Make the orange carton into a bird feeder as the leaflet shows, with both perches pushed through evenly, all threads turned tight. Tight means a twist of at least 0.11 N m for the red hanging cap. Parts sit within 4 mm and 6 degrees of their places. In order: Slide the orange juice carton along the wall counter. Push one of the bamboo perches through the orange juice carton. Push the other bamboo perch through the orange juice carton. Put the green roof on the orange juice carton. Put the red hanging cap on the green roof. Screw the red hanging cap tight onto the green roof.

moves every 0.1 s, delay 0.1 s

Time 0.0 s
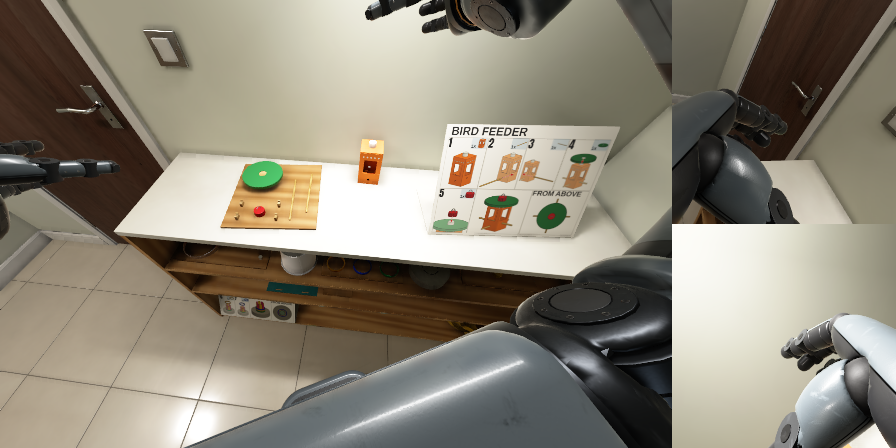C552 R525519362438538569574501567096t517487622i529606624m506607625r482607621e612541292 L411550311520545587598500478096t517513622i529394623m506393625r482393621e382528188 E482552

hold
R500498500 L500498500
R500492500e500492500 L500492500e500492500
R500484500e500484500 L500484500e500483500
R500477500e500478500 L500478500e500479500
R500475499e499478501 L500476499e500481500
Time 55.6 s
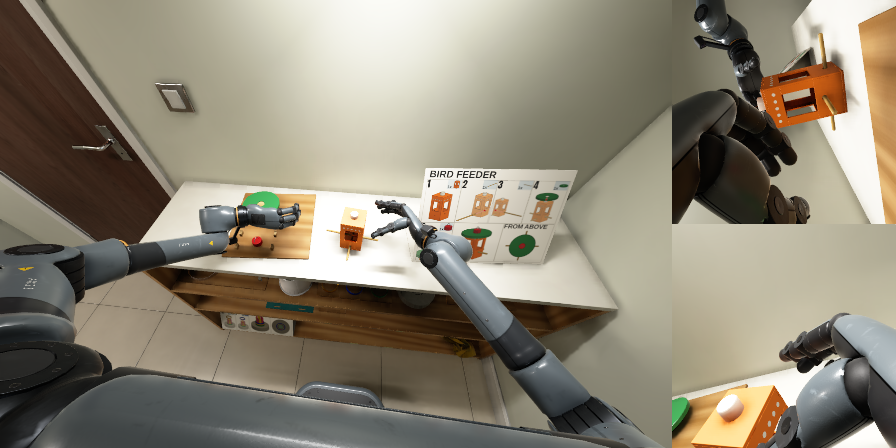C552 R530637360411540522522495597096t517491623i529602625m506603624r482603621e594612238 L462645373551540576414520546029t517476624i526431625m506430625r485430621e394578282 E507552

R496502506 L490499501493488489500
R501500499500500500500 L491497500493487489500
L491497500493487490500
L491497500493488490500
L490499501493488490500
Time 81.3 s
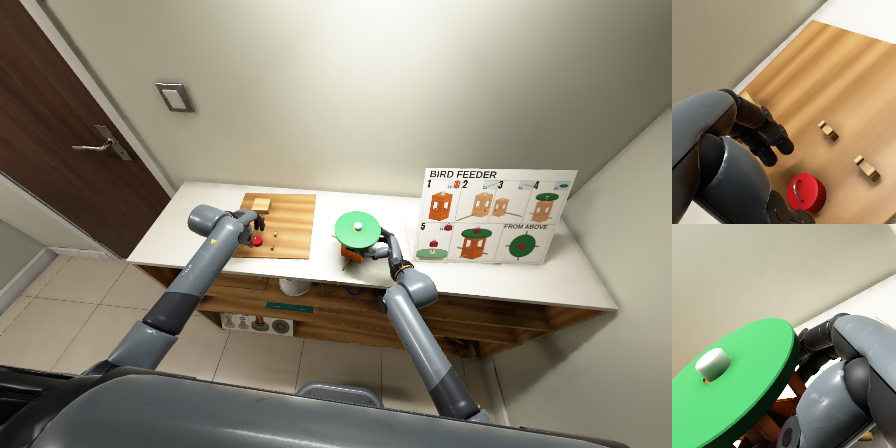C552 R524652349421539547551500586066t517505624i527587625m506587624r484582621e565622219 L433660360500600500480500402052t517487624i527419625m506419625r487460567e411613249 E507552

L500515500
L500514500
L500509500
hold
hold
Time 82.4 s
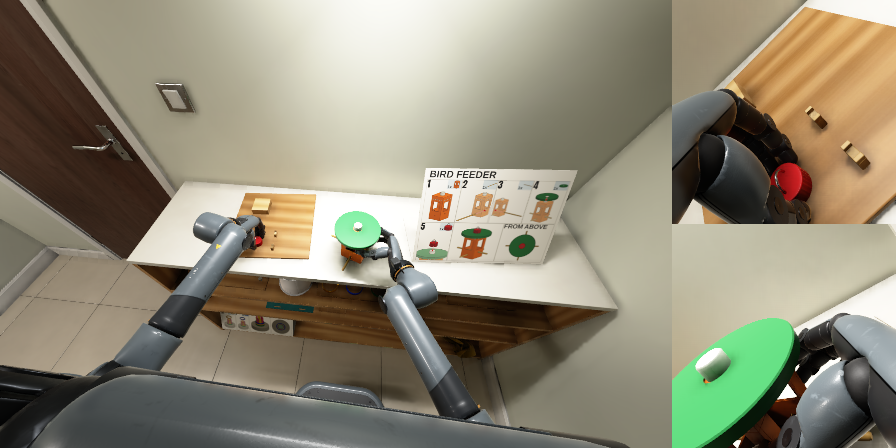C552 R524652349421539547551500586066t517505624i527587625m506587624r484582621e565622220 L433666360500600500480500402028t516478624i525434625m506434625r487460567e413614249 E507552

Lt501496499i500503499m500501499
Lt501491497i500505498m500502498r500500498
Lt502486496i499508497m500505497r500500497
Lt502484496m500506498r500500497
Li499508498m500506498r500500497
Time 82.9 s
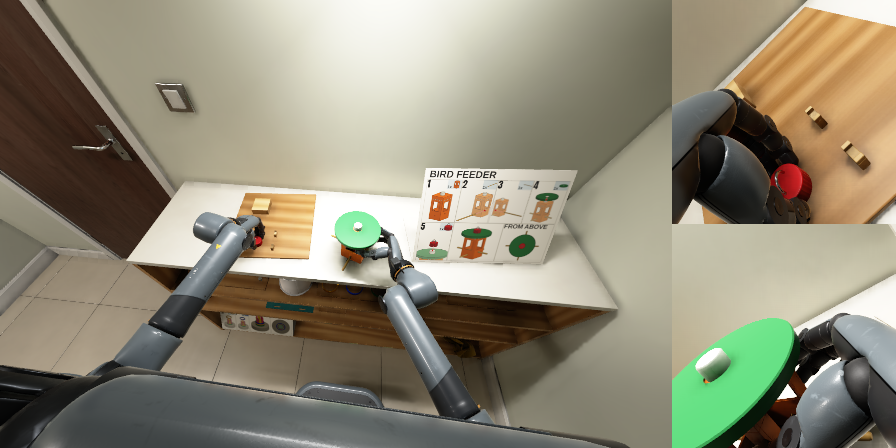C552 R524652349421539547551500586066t517505624i527587625m506587624r484582621e565622220 L433666360500600500480500402025t516477624i525435625m506436624r487460564e413614249 E507552

Lr500500497
Lr500500497
Lt501485497i499509498r500500497
hold
L500494501r500499497
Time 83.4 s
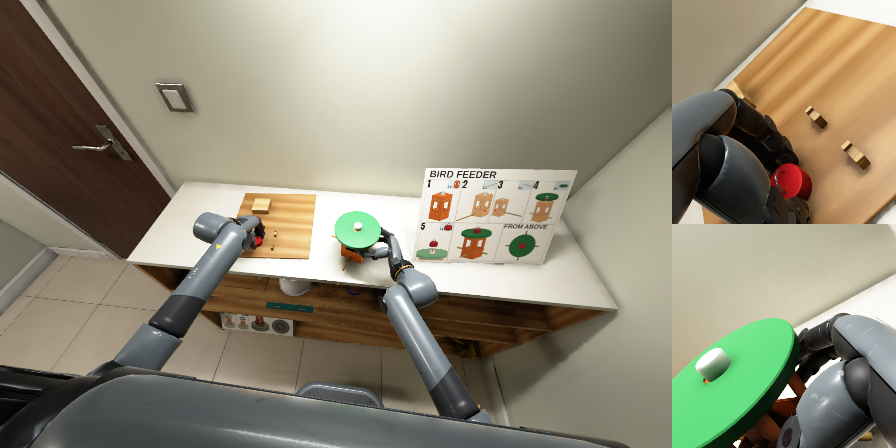C552 R524652349421539547551500586066t517505624i527587625m506587624r484582621e565622220 L433666360500600500480500402025t516477624i525435625m506436624r487460560e413614249 E507552

L500481501
L503471500500499500500
L510468499500497500500r500499499
L520467499500494500500
L530467498500491500500
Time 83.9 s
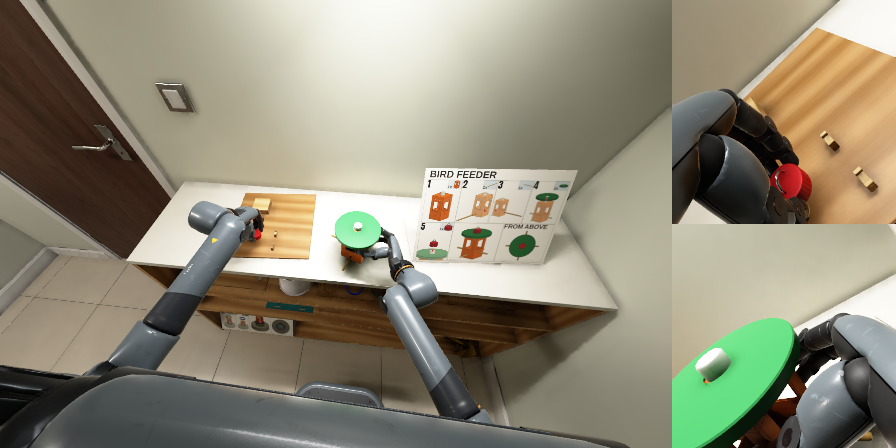C552 R524652349421539547551500586066t517505624i527587625m506587624r484582621e565622220 L436654360500600500483500401025t516477624i525435625m506436624r487458557e412613249 E507552

L538468497500488500500
L542469497499487500500
Rt501519500i500490500 L544469497499486500500
Ri500490500 L545472497500485500500
Ri500490500 L546475496500485500500
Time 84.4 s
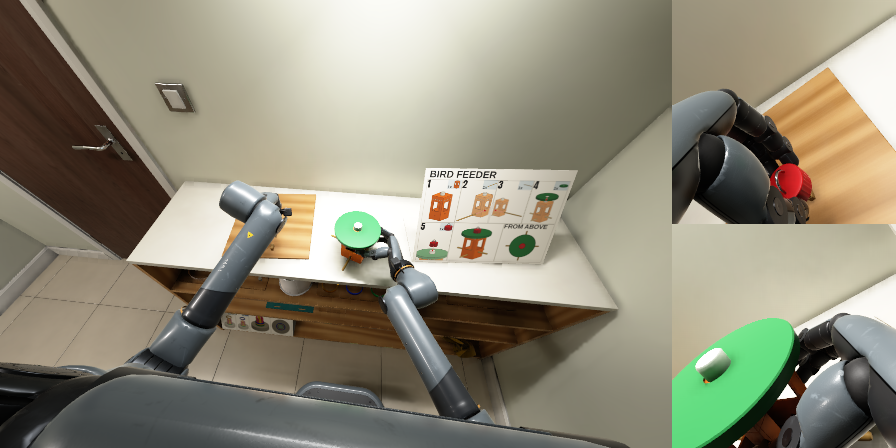C552 R524652349421539547551500586066t517505624i527587625m506587624r484582621e565622219 L457637358500600500507500400025t516477624i525435625m506436624r487458557e424617255 E507552

Ri500490500 L546479496499486500500
Ri500490500 L547484497499486500500e529498523
Ri500490500 L547489497500486500500e517492528
Ri500490500 L547493496500486500500e514489530
Ri500490500 L546497496499486500500e517487531
